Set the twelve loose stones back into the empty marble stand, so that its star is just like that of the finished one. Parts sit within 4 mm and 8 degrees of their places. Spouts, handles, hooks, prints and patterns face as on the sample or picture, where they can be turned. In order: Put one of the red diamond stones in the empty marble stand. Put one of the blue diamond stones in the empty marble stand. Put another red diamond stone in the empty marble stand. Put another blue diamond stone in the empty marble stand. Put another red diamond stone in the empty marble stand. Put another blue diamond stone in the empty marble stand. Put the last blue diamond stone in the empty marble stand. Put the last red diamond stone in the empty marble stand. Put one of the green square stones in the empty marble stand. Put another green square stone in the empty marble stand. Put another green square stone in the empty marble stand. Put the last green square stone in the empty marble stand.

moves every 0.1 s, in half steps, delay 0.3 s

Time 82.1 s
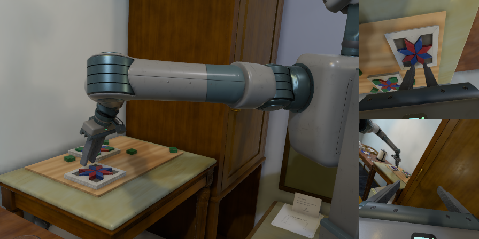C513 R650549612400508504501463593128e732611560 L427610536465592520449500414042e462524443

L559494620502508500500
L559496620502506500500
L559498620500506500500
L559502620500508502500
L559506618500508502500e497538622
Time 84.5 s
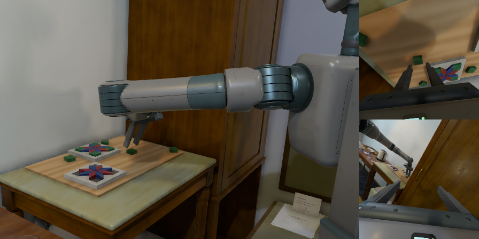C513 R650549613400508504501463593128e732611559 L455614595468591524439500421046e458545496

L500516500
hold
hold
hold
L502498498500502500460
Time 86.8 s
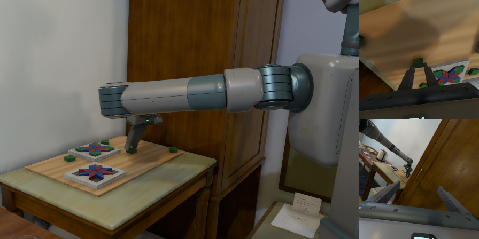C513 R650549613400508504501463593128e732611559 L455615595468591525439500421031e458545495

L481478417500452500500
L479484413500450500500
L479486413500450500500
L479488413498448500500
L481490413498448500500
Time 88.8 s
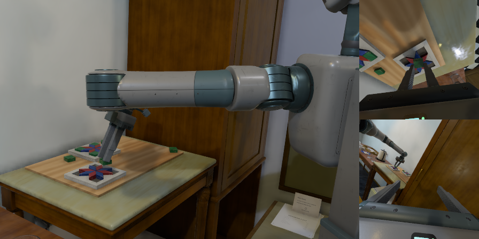C513 R650549613400508504501463593128e732611560 L439607528469591473566500425031e457533462

L493514448500470500500
L496514466500480500500
L499510480500488500500
hold
hold
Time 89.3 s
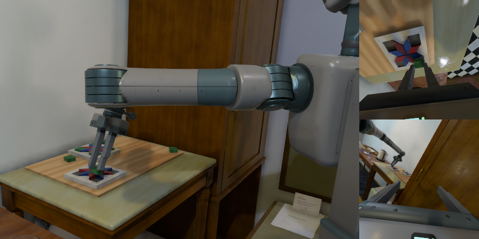C513 R650549613400508504501463593128e732611560 L437610514479591465585500447031e459530455

hold
hold
hold
hold
L504496500
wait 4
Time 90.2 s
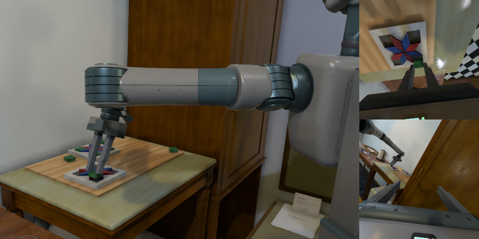C513 R650549613400508504501463593128e732611560 L437611513480591464587500450031e459530454

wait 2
L502500498500500502500
L502504498
L504510500500502502500
L504516502
L504518502
L502516500502500500510
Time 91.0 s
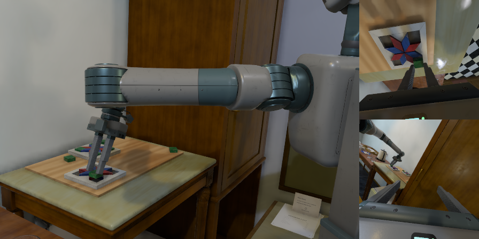C513 R650549613400508504501463593128e732611560 L437612513479591464587500450031e459530454

L502510500502500500507
L502504498
hold
hold
hold
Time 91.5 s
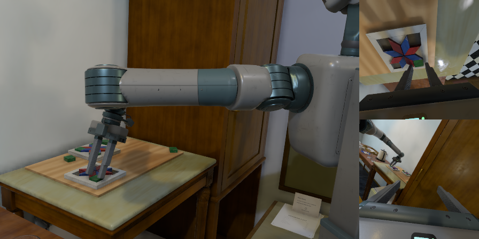C513 R650549613400508504501463593128e732611560 L437615513479591465586500449041e459531455

hold
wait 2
L502486498
L498474502
L485464519500502500500
L468464542498506500508
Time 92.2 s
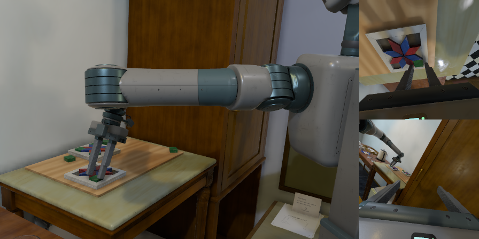C513 R650549613400508504501463593128e732611560 L437615513479591465586501449038e459531455

L448470569498510502500
L433478588498512502500
L424486600498514502500
L420490606498514502500e492532610
L420494606498516502500
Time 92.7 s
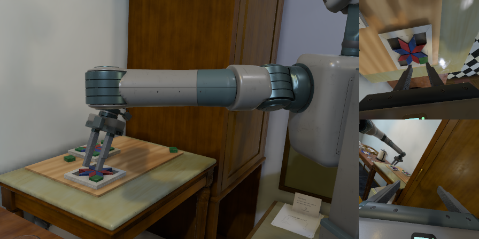C513 R650549613400508504501463593128e732611560 L431609521478591465584500446046e457534463

L418498606498516504500
L418504606500516504500
L420510604500516504500
L429514594500514504500
L439518581500512504500
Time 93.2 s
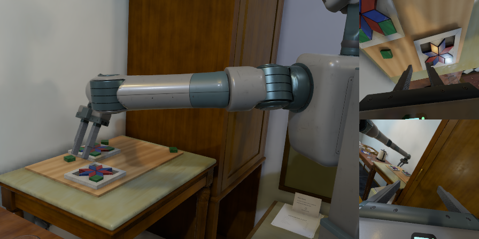C513 R650549613400508504501463593128e732611559 L414608543474591466579499438046e456541487

L457520556
L474520533500506502500
L487512515
hold
hold
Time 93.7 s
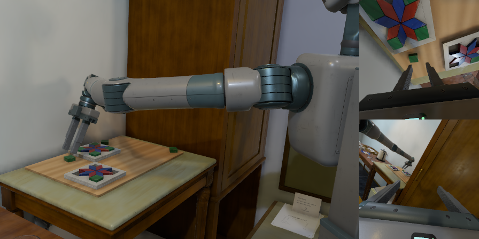C513 R650549613400508504501463593128e732611559 L401611559472590468574499432046e459544505

hold
L502498498
hold
hold
hold
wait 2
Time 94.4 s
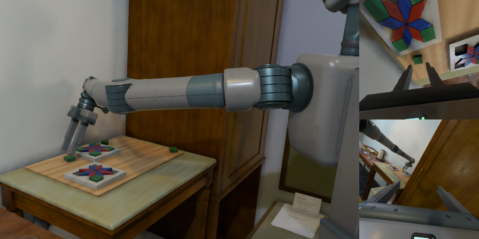C513 R650549613400508504501463593128e732611559 L399613561470590468573499431046e460545508

L502502500
L502506500500502502500
L502516500
L502520500e504504504
L502520498502500500500
L502516500
L502508498
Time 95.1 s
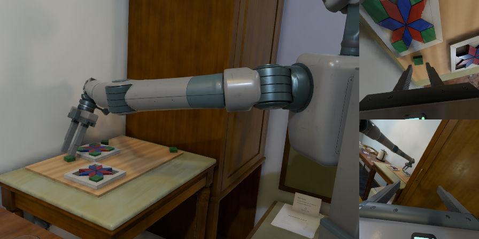C513 R650549613400508504501463593128e732611559 L399616561470590468572500431046e460546508

hold
hold
L502498498500500500460
L502498498500500500460
L502496498500500500460
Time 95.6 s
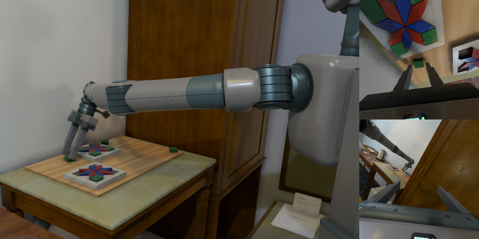C513 R650549613400508504501463593128e732611559 L399618562470590469572500431046e461546508

L502496498500500500490
L502496498500500500490
L502498498500500500490
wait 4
L502480498
L502462498500502500500
L505450490500510500500
L511450479500520500500
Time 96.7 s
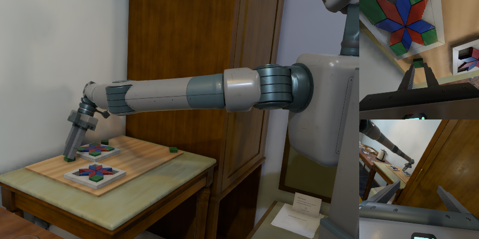C513 R650549613400508504501463593128e732611559 L399618562470590469572500431031e461546508

L514456467500532500500
L518466459500540500500
L521476453500544500500
L523482453500546500500
L525486453500548498500
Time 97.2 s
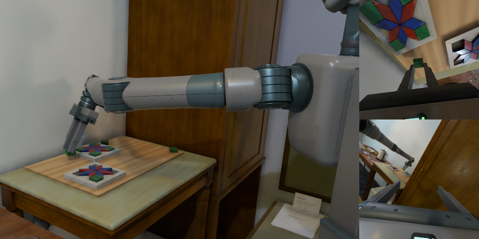C513 R650549613400507504501463593128e732611559 L401610558466590473563500422031e457542496

L525488455500548498500
L525490453500548498500
L527492453500546500500
L527494453500546500500
L527496453500548500500
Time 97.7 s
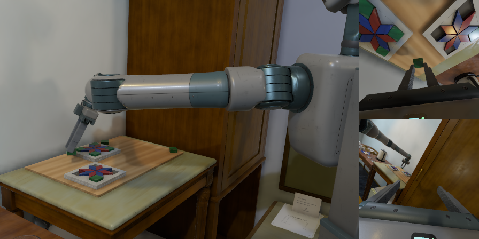C513 R650549613400508504501463593128e732611559 L405607549458590486533500406031e456537475

L527498455500548498500
L527498455500548498500
L527500455500548498500
L529502454500548500500
L529504454500548500500
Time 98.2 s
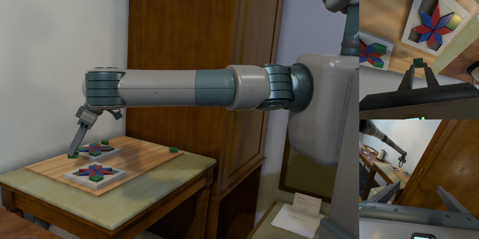C513 R650549613400508504501463593128e732611559 L410606540456590501499500400031e458530456

L529506456500546500500e526470429
L526510457500542500500
L522512463500536500500
L518514473500528500500
L511516483500518500500
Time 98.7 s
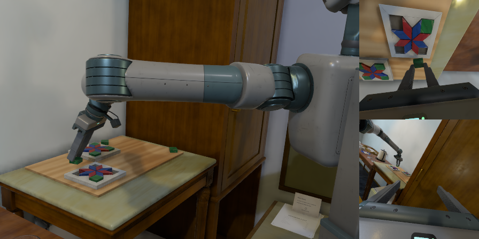C513 R650549613400508504501463593128e732611560 L415608531459590515465500406031e464523440

L509512490500510500500
hold
hold
hold
hold
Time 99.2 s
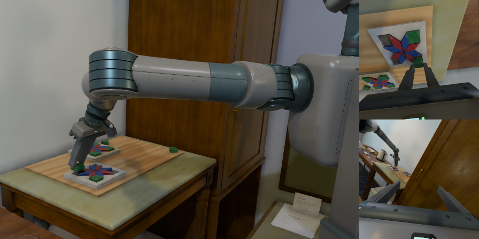C513 R650549613400508504501463593128e732611560 L418611526462590522450500413031e466520435

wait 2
L500498498
L500502498
L504508498
L508514500
L508518500
L506516500500500498510
L502510498500500498507
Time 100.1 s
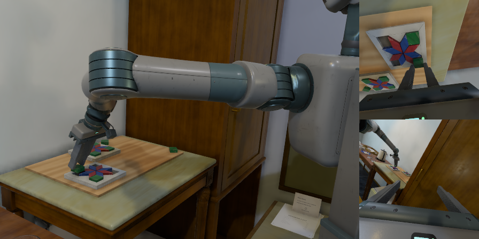C513 R650549613400508504501463593128e732611560 L418612526462590522450500413031e466520435

hold
hold
hold
hold
L502484500
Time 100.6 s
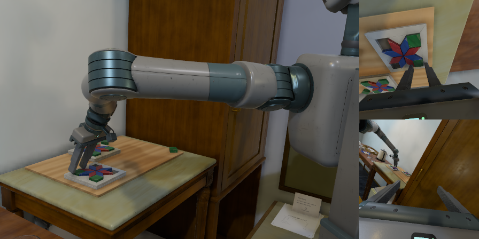C513 R650549613400508504501463593128e732611560 L419615526463590522450500413038e465521436

L502472504
L502464530500494502500
L505466560500486502508
L504474598500478502500
L505480624500474500500
L504486638500470500500
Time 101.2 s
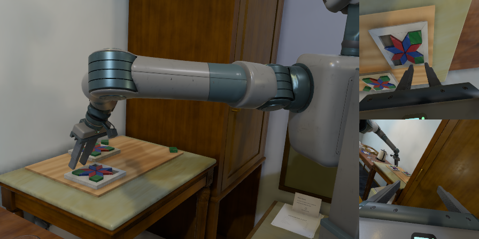C513 R650549612400508504501463593128e732611560 L419610530462590521453500412046e464522438

L506488643500470502500
L506492643500468502500e475558665
L508492645500468502500e486552668
L506494645500468504500e498548674
L508496645500470504500e510542675
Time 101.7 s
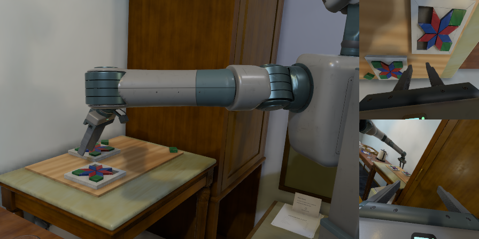C513 R650549613400508504501463593128e732611560 L419608555459590513469500405046e458532459

L508502645502470504500e522536678
L508502645502470502500
L508506643502468502500
L506508641500470502500
L507512631500472502500
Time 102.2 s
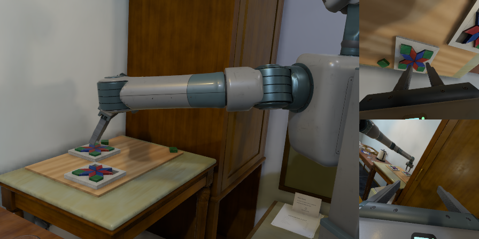C513 R650549613400508504501463593128e732611559 L420608589456590502494500400046e459543502

L506516614500476504500
L505518582502482504500
L503518552502488504500
hold
L500506508
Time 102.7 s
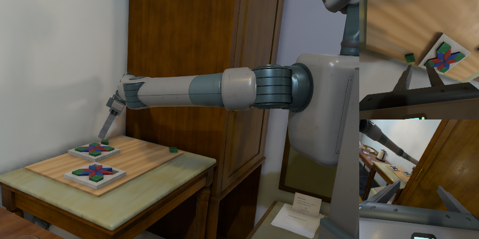C513 R650549613400508504501463593128e732611559 L421611615456590493514499401046e473546537

L498502500
hold
hold
hold
hold
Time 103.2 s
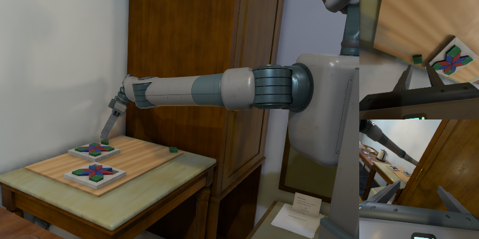C513 R650549613400508504501463593128e732611559 L421613618455589492517500401046e476547542

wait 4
L500498496
hold
hold
hold
L502502498
L502506498500502498500
L502514498
L502520498
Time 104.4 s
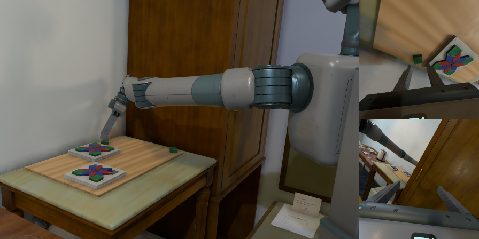C513 R650549613400507504501463593128e732611559 L421613618455589492516500401046e476547542

L502520498
L502516498
hold
hold
hold
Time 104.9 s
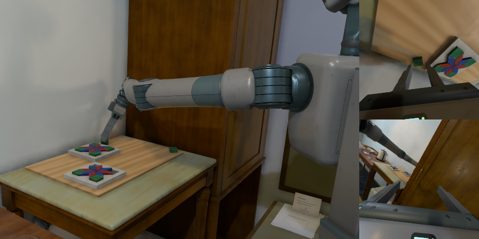C513 R650549613400508504501463593128e732611559 L421617618456589493516500401046e477549542

L500498498502500500460
L500498498502500500460
L500498498500500500468
hold
hold
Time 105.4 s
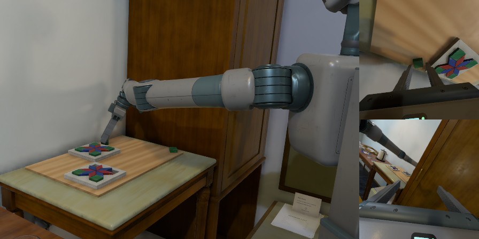C513 R650549613400507504501463593128e732611559 L421618618456589493516500401031e477550542

hold
L502480498
L502464494500502500500e492480492
L504450472502506500500e466476460
L505446444500514500500e446480421
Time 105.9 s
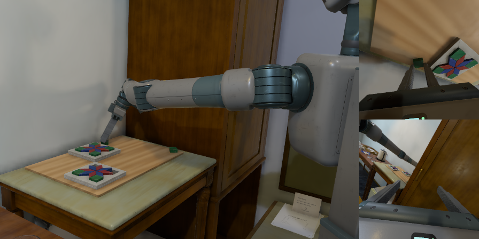C513 R650549613400507504501463593128e732611559 L421618618456589493516500401031e477549542

L507454408500522500500e429486378
L511464382500530498500e425488347
L514476367500534498500e430482330
L516482361498534498500
L518488359498536498500
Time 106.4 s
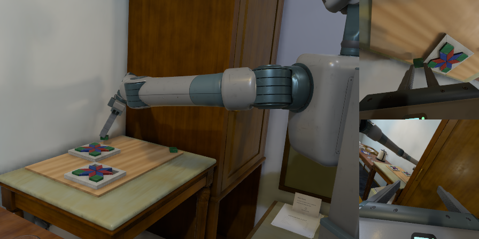C513 R650549613400507504501463593128e732611559 L422609609455589497507500400031e466545523

L518492359498536498500
L516494357498536498500
L518498357500536500500
L518502359500536500500
L518506361500536500500
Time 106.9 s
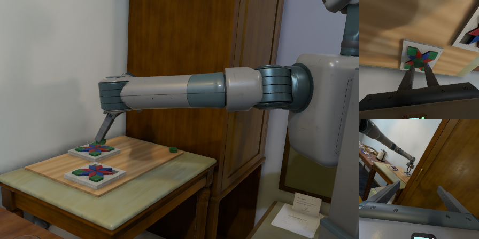C513 R650549613400507504501463593128e732611559 L424606581456589509481500402031e456540487

L517510373498534498500
L514514389498530498500
L513516421498522498500
L509516448
L505512474500506500500
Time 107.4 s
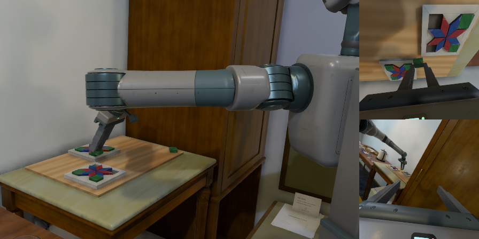C513 R650549612400508504501463593128e732611560 L428608553459589519457500410031e459530454

hold
hold
L502496496
hold
hold
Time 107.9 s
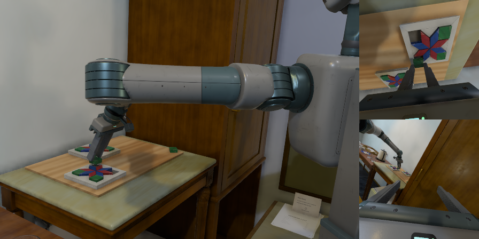C513 R650549613400508504501463593128e732611560 L429611545461589522450500413031e461527448

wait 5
L502498500
hold
hold
hold
L502498502
L502502502
L504508498
L504516492
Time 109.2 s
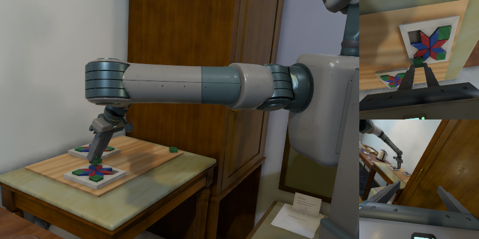C513 R650549613400508504501463593128e732611560 L429611544461589522450500413031e461527448

L504518492
L502518494500502500510
L502512498500500500507
hold
L502500500500500500500
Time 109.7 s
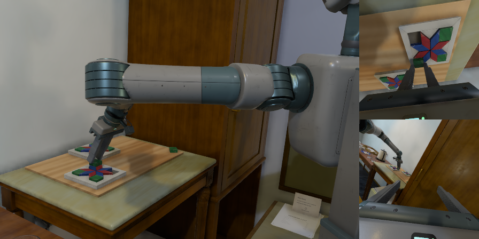C513 R650549613400508504501463593128e732611560 L429613544461589522450500413031e460527448

hold
hold
hold
L502484498
L506472502500502500500
L525464519500508500500
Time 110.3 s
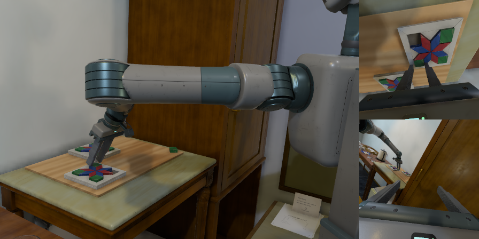C513 R650549613400508504501463593128e732611560 L429615544461589522450500414038e460527449

L550466543500516500508
L576472570498526498500
L595480588498532498500
L607486598498536498500
L612490603498538498500
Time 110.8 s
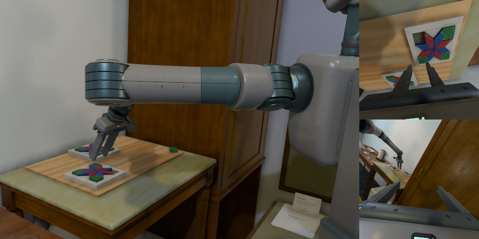C513 R650549612400508504501463593128e732611560 L435609550463590525443500418046e460528451

L614492603498540498500e485536591
L614494603498540498500e488534599
L614496601498540498500e492530604
L614500603498538498500
L614502601498538498500
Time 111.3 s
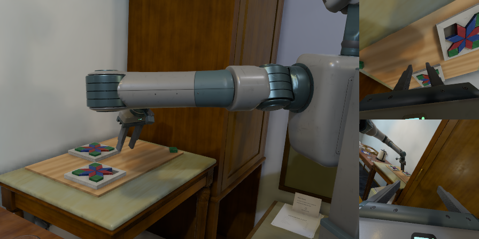C513 R650549613400508504501463593128e732611560 L455608569471591531425499434046e457535464

L614504601498538498500
L614506601498538498500
L613510599498538498500e519528621
L605514592498536498500
L592518579500532498500
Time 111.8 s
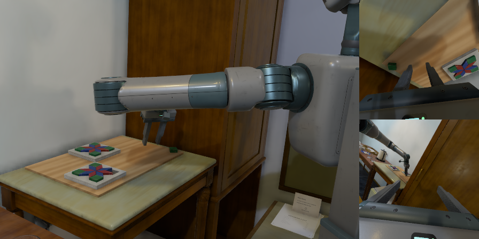C513 R650549613400508504501463593128e732611559 L481609593483592536409499460046e457543491

L567518558500524500500
L544520535500514500500
hold
L510506505
hold
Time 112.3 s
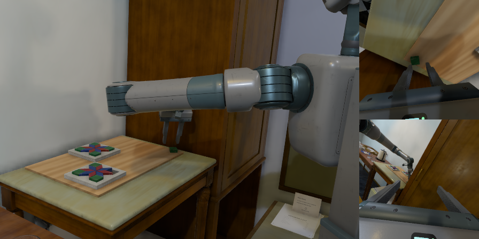C513 R650549613400507504501463593128e732611559 L498612608491592538402500479046e460547508

hold
hold
hold
L500498498500502500500
hold
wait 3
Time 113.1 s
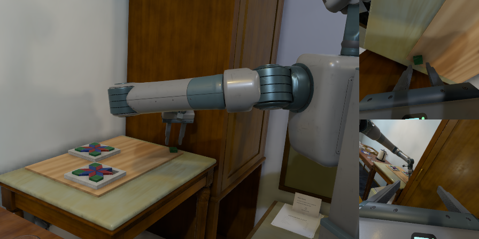C513 R650549613400507504501463593128e732611559 L500613609492592538402500481046e462549511

hold
hold
L500498498
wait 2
L500502498
L502508498
L502516498
L502522500
L502520500
L502516500
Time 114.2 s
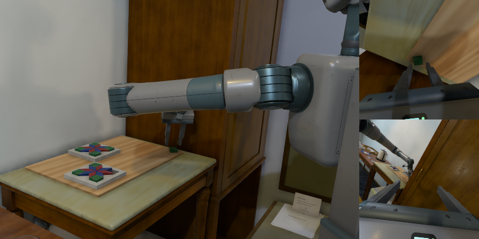C513 R650549613400507504501463593128e732611559 L499614609492592538402500481046e462549510

hold
L500504498
hold
L500498498502500500460
L500498498502498500460
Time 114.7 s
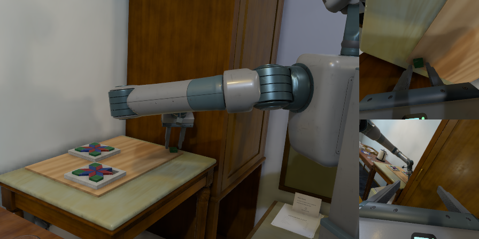C513 R650549613400507504501463593128e732611559 L500618610492592538402500481046e462551511

L500498498500500500460
L500498498500500500490
L500498498500500500490
L500498498500500500490
hold
hold
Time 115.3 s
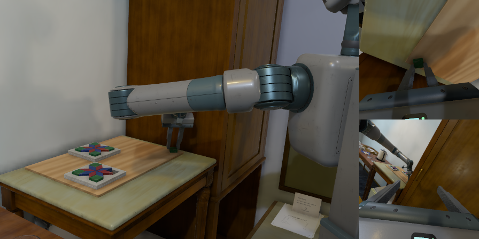C513 R650549613400507504501463593128e732611559 L500618610492592538402500481031e462551510

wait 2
L502480498
L498462494
L487450477500506500500
L471450452500512500500
L450458423500520500500
L436466400500528498500
L426474386500532498500
